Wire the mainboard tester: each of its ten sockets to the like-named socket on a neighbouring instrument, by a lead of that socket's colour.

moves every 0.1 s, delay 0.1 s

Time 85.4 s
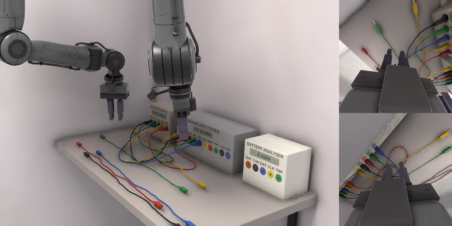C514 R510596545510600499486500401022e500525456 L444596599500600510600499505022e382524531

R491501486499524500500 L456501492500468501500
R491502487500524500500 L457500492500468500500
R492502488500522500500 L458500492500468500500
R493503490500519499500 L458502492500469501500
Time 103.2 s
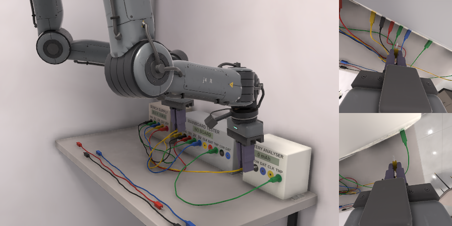C514 R551600488509599504546500411010e488524422 L512595549508599507565500424010e420524547

R519513502500489500500 L525526490499513500500
R514511505 L515521499
R507508504 L506514503500501500500
R504505501 L503507503
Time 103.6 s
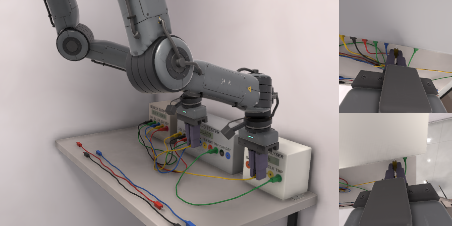C514 R558605489508600505555500416010e495523425 L519604547508600505555500416010e430522550

hold
R500500500 L501500500
hold
hold
R503500502 L504500503
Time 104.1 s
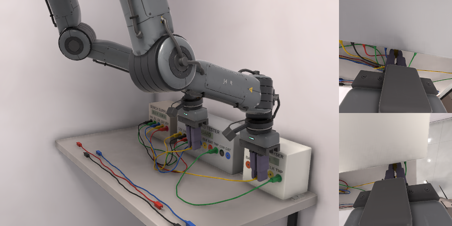C514 R558605489509599505555500416010e495523425 L520605547508600505555500416010e431522550

R507500504 L508499506
R512497508501500499500 L513497508500499499500
R514495511502500499500 L515496508500499498500
R520492514503500498500 L520493512501499497500
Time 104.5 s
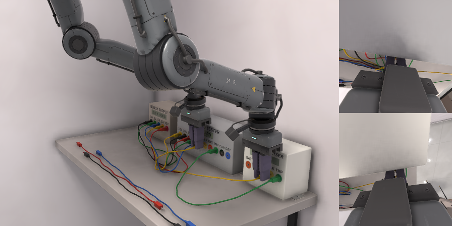C514 R561605491508600505555500416010e498522428 L523605549508600505555500417010e435521550

R524489517503501496500 L524489515502499496500
R527486519504501495500 L525487516502499495500
R532484523506501494500 L529484518502498494500
R534482524 L530483519
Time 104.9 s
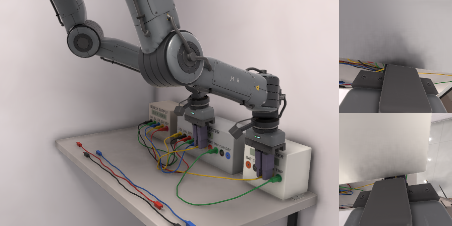C514 R563605492507600505554501416010e502521432 L525605551508600504555499417010e439519551

R534481525 L532482520503498493500
R533481524507501492500 L533482520
R533482524 L532483520
R527485520505500493500 L526486516503498493500
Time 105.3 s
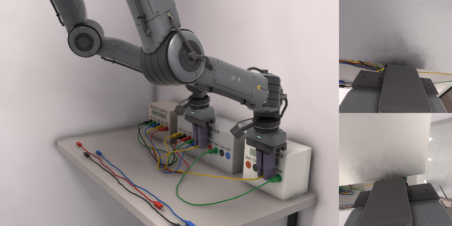C514 R563605492507600505554501416010e502520433 L525605551507600504555499417010e440519551

R521489515504500495500 L520489512503499495500
R513493510503500496500 L513493508503500496500
R507497505502500497500 L506496504502500497500
R502500501501500498500 L501499501501500498500
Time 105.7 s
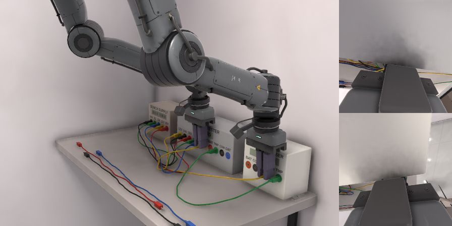C514 R563605492507600505555500416010e500521431 L525605551508600505555500417010e437520551

R498502499500500499500 L498501499500500500500
R498502498 L497501498
hold
R497502498
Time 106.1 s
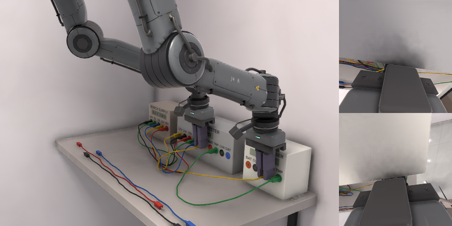C514 R563605492509599505555499416010e499522429 L525605551508600505555500417010e436521550

hold
R497502498500500501510 L497501498500501501510
R498501499500500501504 L498500499500500500504
R500500500500500501508 L500500500500500500508
hold
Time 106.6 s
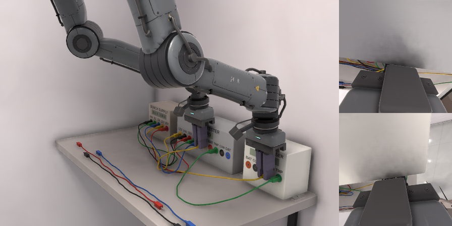C514 R563605492508599506555500416010e499522429 L525605551508599506555500416010e436520550

hold
hold
R500499500 L499499500
R496494498 L495493498
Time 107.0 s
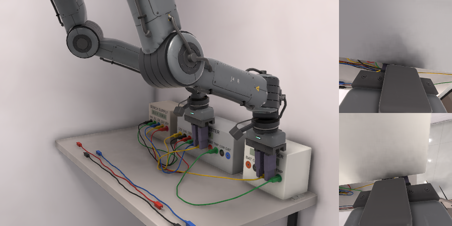C514 R563605492508600506555500416018e499522430 L525605551508600505555500416018e436521550

R491490495500501500504 L487487496500498500504
R482485492500507500500 L472482497500491500500
R475482489500514500500 L458480501500484500500
R466485488500521500500 L446487512500478500500
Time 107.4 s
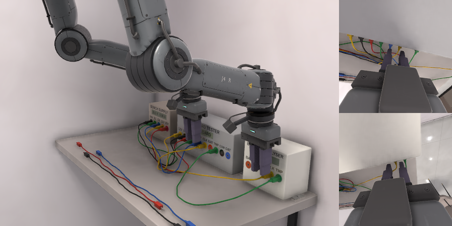C514 R556599489509600505545500411022e490524425 L513597550508599506565500424022e422524547

R462490489499527500500 L441496522500475500500
R459495491500529500500 L439500526500473500500
R459499491500529500500 L439500527500473500500
R458501490499529500500 L439501526500473501500
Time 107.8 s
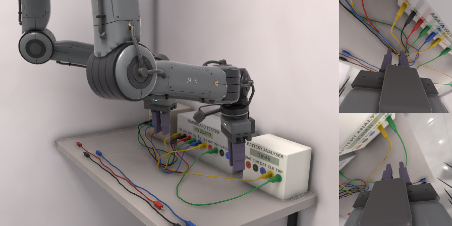C514 R535596484510600500498500400022e475525416 L483596562504600509592499461022e397524542

R458500491500529500500 L440501527500473501500
R459500492500528500500 L441500527500473500500e462489480
R458501492500528500500 L440500526501473500500e468489476
R459501492500529500500 L440500527501473501500e477490468
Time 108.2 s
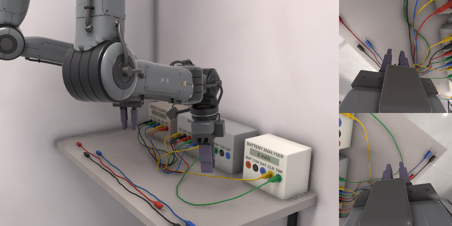C514 R519596481509600496460500408022e470523406 L460596573501600510600500497022e380520531

R460501490500529500500 L441501526500473500500e489491462
R461503491500527500500 L442501527500474500500e500493462
R462506493500526500500 L442502526500474501500
R469510494500521500500 L449507522500477501500
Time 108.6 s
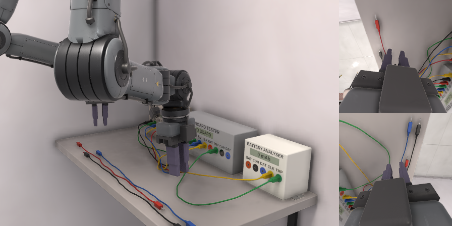C514 R501597477507600493425500433022e469521399 L433596585496600509593500537022e380517514

R476514494500515500500 L459513518501482500500
R484514497500508500500 L473515513501489500500
R490511499e497501500 L484515507500495501500
R496507499e499500500 L493511504
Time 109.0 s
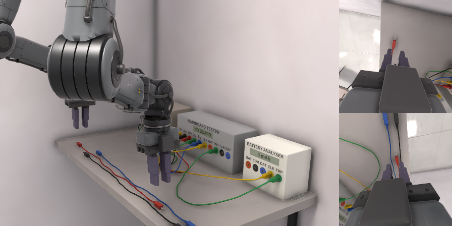C514 R493604475506600492417501445022e467521399 L419603591494600508584500554022e383518511

R499504498e499500500 L497507502
R499502500500500501500e499500501
Re500500501
hold
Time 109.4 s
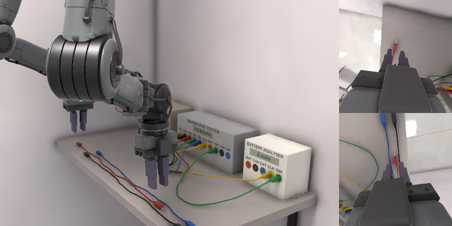C514 R493604475505600492416500445022e467521399 L418604591494599508584500554022e383518512

hold
R499507501500501500500 L501508498
R499515503 L501516497
R498521503500501500500 L501521498
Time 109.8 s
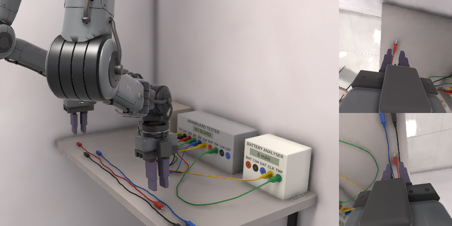C514 R492608476505600492416500446022e466521400 L419608590494600508584501554022e382518514

R499523503500502500500 L501524498
R499518502 L501520498
R500512500 L500513499
R501508499 L500508501
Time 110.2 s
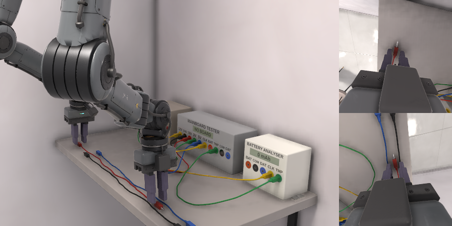C514 R492616476505600491415500447022e463522405 L419617590494599508584501554022e382518517

R500506499500500500478 L500506500500501499478
R500503500 L500503500
L500501499500500500500
L500500500
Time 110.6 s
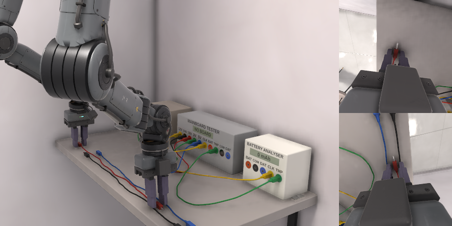C514 R492617476505600491415500447011e462522406 L419618590495600508584500554017e382519518

hold
hold
R500499500 L500499499
R499493502 L502492497e495498497
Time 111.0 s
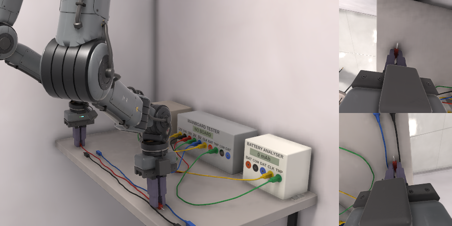C514 R492617476505600491415500447010e462522406 L419617590495600508584500554010e382519518

R498485504 L505482493
R497472508 L509468488
R500462511500499500500 L515457481
R512461516500495500500 L525455476
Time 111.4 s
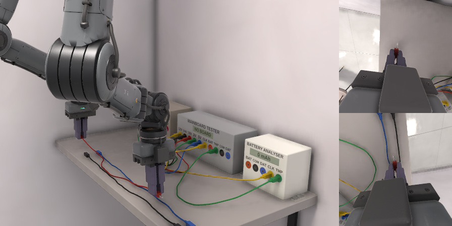C514 R491606480505600492415500447010e467522403 L423604584495600508584500554010e379516510

R524467520500488500500 L536458473500501500500
R531480519500480500500 L548470472500507500500
R531493515500473500500 L555483471500515500500
R530499513500471500500 L559493471500524500500
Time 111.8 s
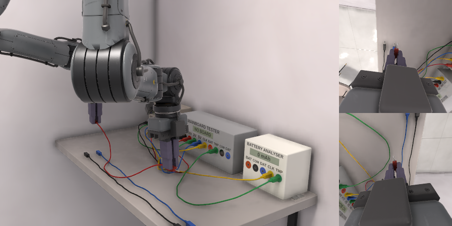C514 R503596487507600493434500425010e474523407 L443591572496599510590500544010e372514518

R531500513500470500500 L561498471499530500500
R533499513500470500500 L562501472499532500500
R532500512500470500500 L562501472499533500500
R531500512501470500500 L561500473500533500500
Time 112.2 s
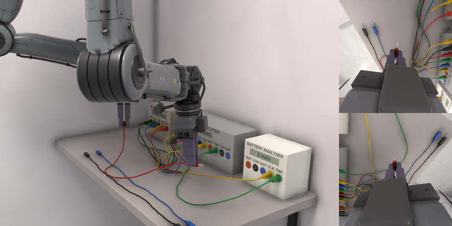C514 R517596493509600497475499403010e476525413 L469590559500599510600500497010e382520537

R531500513501471500500 L561500473500533499500
R531501513500471500500 L561500473499533499500
R531501513500470499500 L561501473499532500500
R530504513500470500500 L561505474500532500500
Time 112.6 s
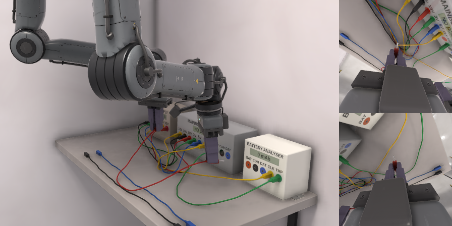C514 R531596499510599502521500402010e480525421 L496591547505599509586500449010e404525543

R528508512500472500500e524497519 L559510478500531500500e560499508
R525510513500478500500 L551519487499527500500e555494511
R524512511500485500500 L540525496499521499500
R516512510501493500500 L525524502499511499500
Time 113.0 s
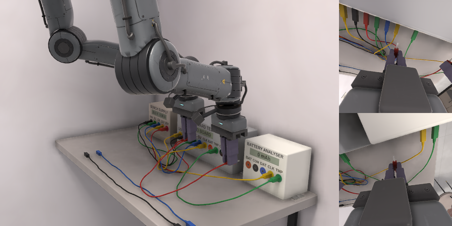C514 R543601504508600505553500415010e491524429 L519598540508599506558501418010e429523547

R510510507500498500500 L514520504499504500500
R506507504 L506514502500501500500
R504503503 L503507502
hold
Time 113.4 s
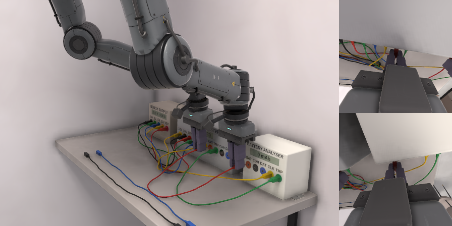C514 R547604506508600505555500416010e495523433 L524605541508599506555500416010e435521549

hold
R501500499 L500500500
hold
hold
hold
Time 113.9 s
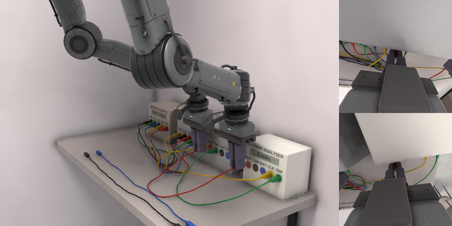C514 R547604506508600505555500416010e495523433 L524605541508599506555500416010e435521549

R503500503 L503500502
R507500505 L507500505
R512497509501500499500 L512498508500499499500
R514495510502500499500 L515496509500499498500
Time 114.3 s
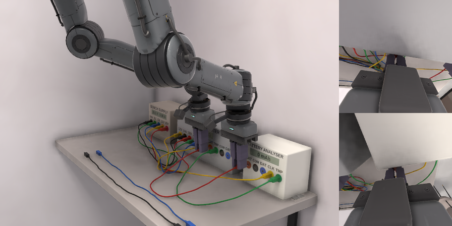C514 R549604508508600505555500417010e497522435 L525605543508600505555500417010e438520549

R519492514503501497500 L520492512501499497500
R524488517504501496500 L524489515502499496500
R526486519505501495500 L526487516502498495500
R530483522 L531484519
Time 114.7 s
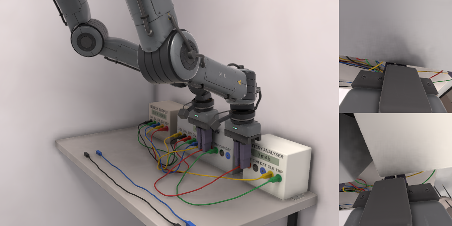C514 R552605510507600505555500416010e500520439 L528605545507600504556500417010e443519549

R530482522505501494500 L531483519503498494500
R532481524 L533483521504498492500
R532481524507502493500
R531482523507502493500 L532483520
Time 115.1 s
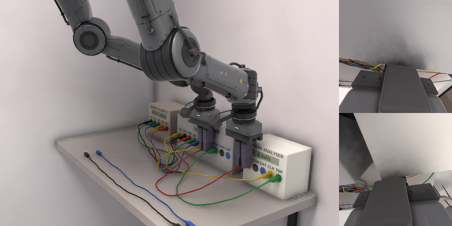C514 R552604510507600505555500416010e501519441 L528605545506600504556500417010e445518549

R526484519506501494500 L527486517503499492500
R520488514504501495500 L520489513503499494500
R513492509503501496500 L513493508503500495500
R506496505502500497500 L506496504503500497500
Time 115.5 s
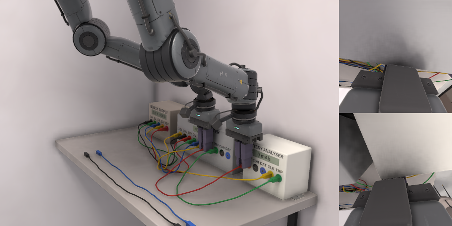C514 R552605510507600505555500416010e500520439 L528605545507600504555500417010e443519549

R502499501501500498500 L502499501502500498500
R498501498500500499500 L498501499501500499500
R497501498 L497501498
hold
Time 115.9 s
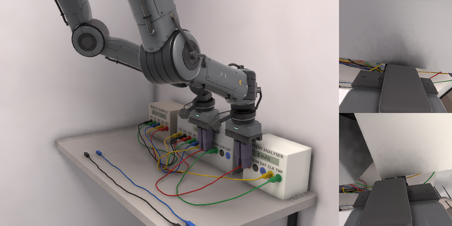C514 R552605510508600505555500416010e499521437 L528605545508600505555500417010e440519549

hold
R499501499500500500510 L499500499500500500510
R500500500500500500508 L500500500500500500508
L500500500
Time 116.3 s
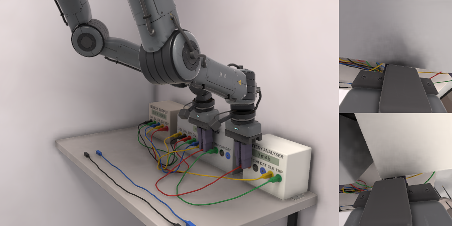C514 R552605510509599505555500416010e499521437 L528605545508600505555500417010e441519549

L500500500
hold
hold
hold
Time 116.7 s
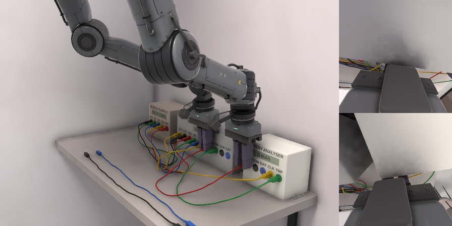C514 R552605510509599505555500416018e499521437 L528605545508600505555500417010e441519549

hold
hold
R500499500 L499499500
R496494497 L495493498
R490488492500502500504 L488487496500498500504
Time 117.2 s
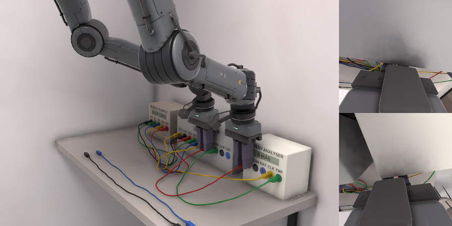C514 R550603509509599505555500416018e498521436 L527603544508600505555500417018e439520549

R481484483500510500500 L472481495500490500500
R475483475500518500500 L457479497500482500500
R470488467500525500500 L444486504500475500500
R471493462500531500500 L438495512500471500500
